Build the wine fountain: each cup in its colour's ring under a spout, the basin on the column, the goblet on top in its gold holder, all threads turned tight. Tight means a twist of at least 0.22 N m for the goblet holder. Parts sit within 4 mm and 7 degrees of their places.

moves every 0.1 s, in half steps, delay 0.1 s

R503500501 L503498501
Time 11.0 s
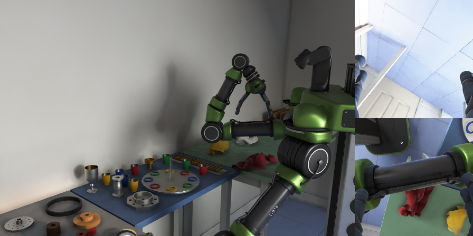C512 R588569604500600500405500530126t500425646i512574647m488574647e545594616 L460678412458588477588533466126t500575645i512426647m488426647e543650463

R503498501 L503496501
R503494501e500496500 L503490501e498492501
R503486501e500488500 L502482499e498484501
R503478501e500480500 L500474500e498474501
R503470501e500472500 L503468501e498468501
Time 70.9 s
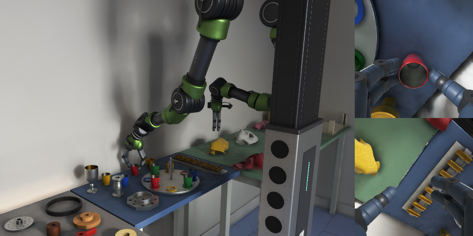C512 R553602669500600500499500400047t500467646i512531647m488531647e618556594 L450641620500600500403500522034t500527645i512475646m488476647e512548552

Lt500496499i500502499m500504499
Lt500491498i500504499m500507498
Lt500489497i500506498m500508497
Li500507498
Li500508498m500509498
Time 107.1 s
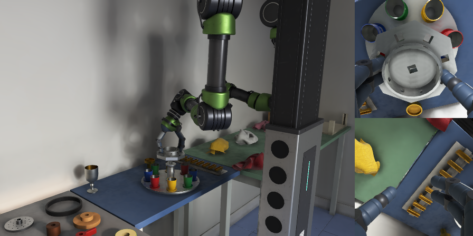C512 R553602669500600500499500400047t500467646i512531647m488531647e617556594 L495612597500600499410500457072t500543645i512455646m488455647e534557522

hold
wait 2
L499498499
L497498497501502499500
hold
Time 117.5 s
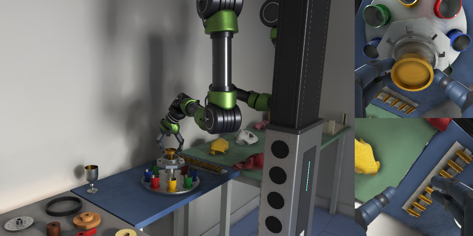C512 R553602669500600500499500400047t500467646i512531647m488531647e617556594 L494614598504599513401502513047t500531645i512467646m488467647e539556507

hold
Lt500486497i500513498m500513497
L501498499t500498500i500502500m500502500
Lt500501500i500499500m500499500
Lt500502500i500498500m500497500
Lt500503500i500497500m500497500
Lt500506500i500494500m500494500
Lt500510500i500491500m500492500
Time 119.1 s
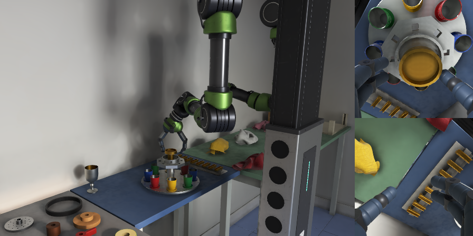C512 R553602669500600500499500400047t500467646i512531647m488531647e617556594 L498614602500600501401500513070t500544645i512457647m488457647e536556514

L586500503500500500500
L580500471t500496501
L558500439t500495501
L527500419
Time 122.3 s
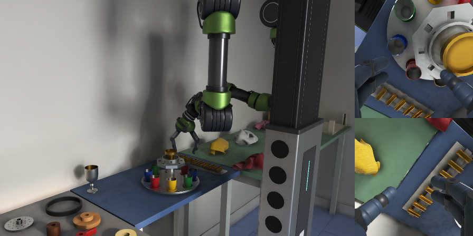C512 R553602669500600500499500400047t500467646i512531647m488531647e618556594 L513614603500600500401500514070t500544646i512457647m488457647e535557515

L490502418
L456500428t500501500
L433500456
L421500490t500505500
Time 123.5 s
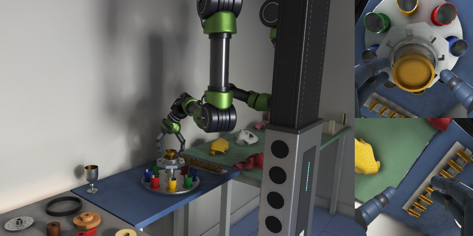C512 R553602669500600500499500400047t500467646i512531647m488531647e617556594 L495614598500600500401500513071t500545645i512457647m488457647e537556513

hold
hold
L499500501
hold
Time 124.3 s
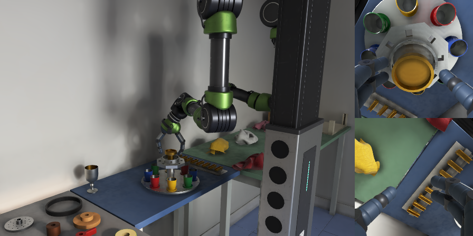C512 R553602669500600500499500400047t500467646i512531647m488531647e617556594 L495614598500600500401500513070t500544645i512457647m488457647e537556513

L580498543
L586498523
L581500486t500496500
L570500452t500494501
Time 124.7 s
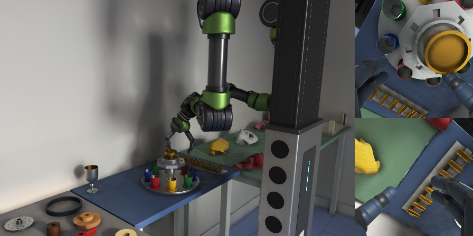C512 R553602669500600500499500400047t500467646i512531647m488531647e617556594 L507614605500600500401500513074t500548645i512457647m488457647e535557517

L541500427t500495501
L509502411t500497500
L471502420
L442502439t500502500
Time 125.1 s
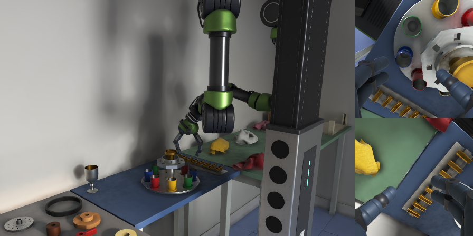C512 R554602669500600500499500400047t500467646i512531647m488531647e618556594 L514614594500600500401499514065t500540646i512457647m488457647e535556507

L424502476t500504500
L421502510t500507500
L435500548t500508500
L457498574t500508500
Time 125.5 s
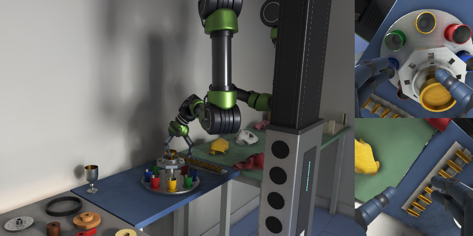C512 R553602668500600500499500400047t500467646i512531647m488531647e617556594 L502615589500600500401500512067t500541645i512457647m488457647e538555502

L497498586
L531498579
L563498551t500497500
L577498520t500495500
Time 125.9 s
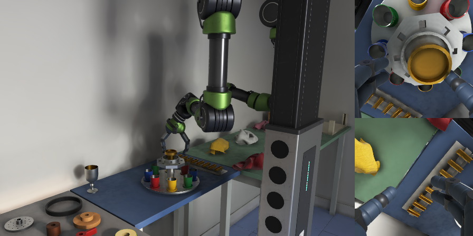C512 R553602669500600500499500400047t500467646i512531647m488531647e617556594 L500615602500600500401500513075t500550645i512457647m488457647e536557515

L575500480t500494500
L566500448t500493501
L544502416t500494501
L521502400499494499500t500497500
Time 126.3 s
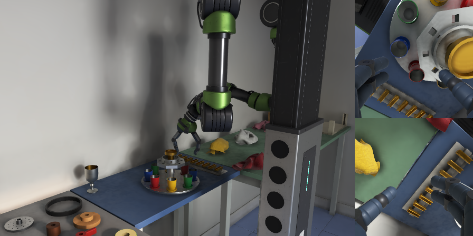C512 R553602669500600500499500400047t500467646i512531647m488531647e618556594 L513615603500600501401499514070t500544645i512457647m488457647e535556513

L495502419499474499500t500499500
L474500450500450500500t500501500
L457500483500434500500t500502500
L443498504500428500500t500502500
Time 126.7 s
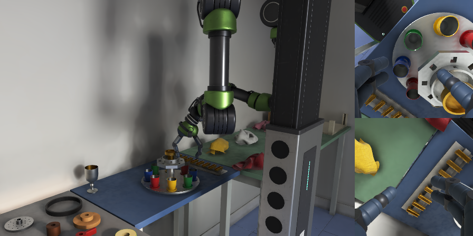C512 R553602668500600500499500400047t500467646i512531647m488531647e617556594 L514615588500600500400500501067t500542646i512457647m488457647e535555502

L436498520499426499500
L431498530500426500500t500501500
L433498542499428501500
L439498550499432501500
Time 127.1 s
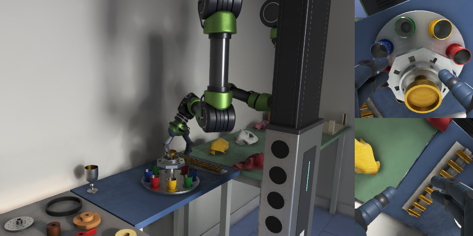C512 R553602669500600500499500400047t500467646i512531647m488531647e617556594 L502615592500600501412501453069t500543646i512457647m488457647e536556513

L458498540499452501500
hold
hold
hold
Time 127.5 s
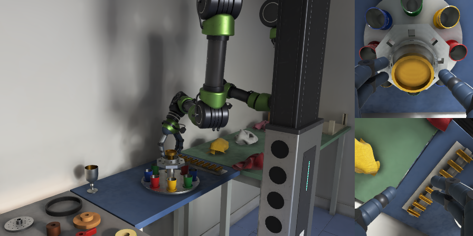C512 R553602669500600500499500400047t500467646i512531647m488531647e617556594 L495615598500600500427500432069t500544646i512457647m488457647e532556527

hold
hold
hold
Lt500495500i500505500m500505500
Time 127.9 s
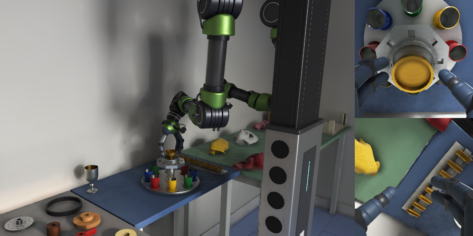C512 R553602669500600500499500400047t500467646i512531647m488531647e617556594 L495615598500600500427500432069t500544646i512457647m488457647e532556527

L501498499
Li500505500m500505500
L503498497500502500500t500495500i500505500m500505500
L501498499500514500500t500495500i500505500m500505500
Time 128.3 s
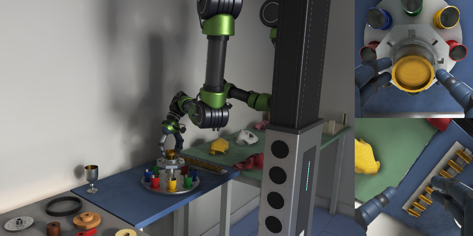C512 R553602669500600500499500400047t500467646i512531647m488531647e617556594 L495615598500600500427500432060t500539646i512462647m488462647e532556527

L501500499500528500500t500495500i500505500m500505500
L500500497500538500500t500495500i500505500m500505500
L500500497500542500500t500499500i500505500m500505500
L501498499501544499500t500494499i500504499m500505499
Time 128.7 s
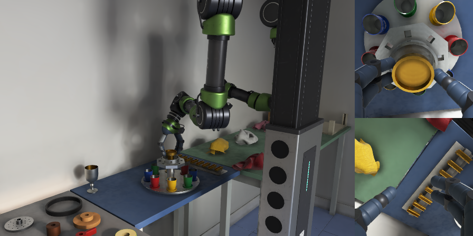C512 R553602669500600500499500400047t500467646i512531647m488531647e617556594 L495615598500600499417500444051t500534646i512466647m488466647e533557525

L501498499503544500500t500482495i500514497m500514497
L501500499501544501500t500470490i500522494m500522494
L501498499501544501500t500467488i500525493m500525493
L501498499500544500500t500467487i500526492m500527492
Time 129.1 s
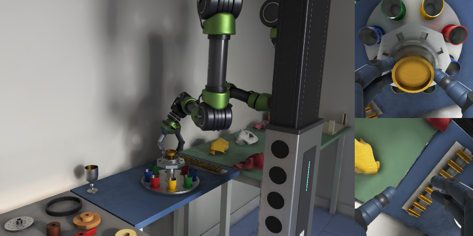C512 R553602669500600500499500400047t500467646i512531647m488531647e617556594 L495615598500600500405500468047t500532645i512468646m488468647e534557521

L501498499500544500500t500468488
L501498499500544500500
L503498500501542501500
L503498500501542501500
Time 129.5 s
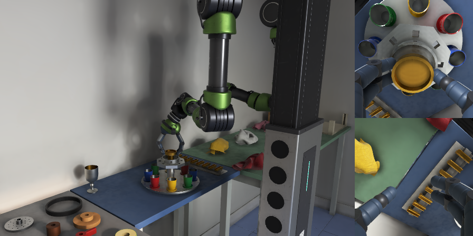C512 R553602669500600500499500400047t500467646i512531647m488531647e617556594 L495615598500600500400500491047t500532645i512468646m488467646e536557517

L501498499500542500500
L501498499500544500500
L503498500500544500500
L504498499501544501500
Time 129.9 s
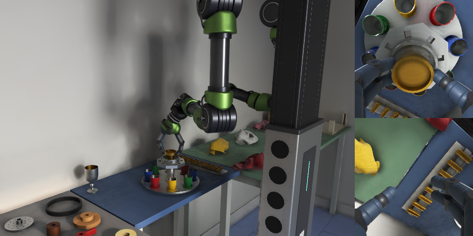C512 R553602669500600500499500400047t500467646i512531647m488531647e617556594 L494615598500600500401500517047t500532645i512468646m488468646e537556513

L503498497501544501500
L503498497500544500500
L503498497500542500500
L504498499500542500500
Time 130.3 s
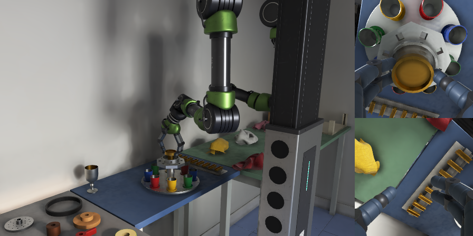C512 R553602669500600500499500400047t500467646i512531647m488531647e617556594 L494615598500600500409500542047t500532645i512468646m488468646e538556509

L504498499501542499500
L503498497501544499500
L503498497501544499500
L503498497501544501500
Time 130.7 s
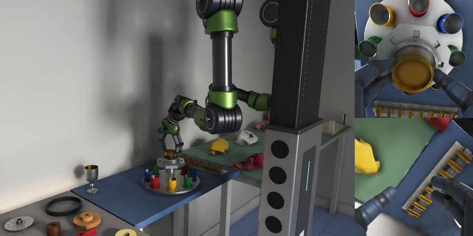C512 R553602669500600500499500400047t500467646i512531647m488531647e617556594 L494615598500600500425500566047t500532645i512468646m488468647e540556507

L504498499501540501500
L503498497500528500500
hold
L503498497500506500500
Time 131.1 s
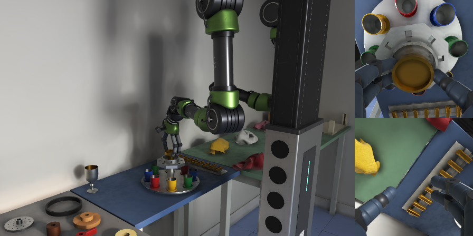C512 R553602669500600500499500400047t500467646i512531647m488531647e617556594 L495615598500600500441500581047t500532645i512468646m488468646e541555505

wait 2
Lt500476493i500520495m500520495
Lt500492498i500507499m500507499
Lt500501500i500499500m500499500
Lt500502500i500498500m500498500
Lt500502500i500496500m500496500
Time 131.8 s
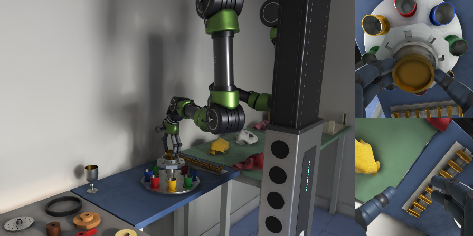C512 R553602669500600500499500400047t500467646i512531647m488531647e617556594 L495615598500600500442500582049t500534645i512468646m488467647e541555505

L501498499t500503500i500496500m500496500
Lt500507500i500493500m500493500
Lm500495500
hold
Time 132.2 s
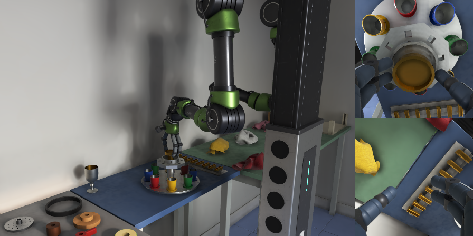C512 R553602669500600500499500400047t500467646i512531647m488531647e617556594 L495615598500600500442500582061t500540645i512462646m488461647e541555505

hold
L501498499500496500500
L503500497500478500500
L503500497500454500500
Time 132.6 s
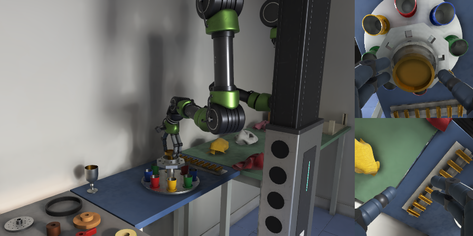C512 R553602669500600500499500400047t500467646i512531647m488531647e617556594 L495615598500600500441500581066t500542645i512459646m488460647e541555505

L501500499500428500500
L500498500500412500500
L500498500500398500500
L500498500500390500500
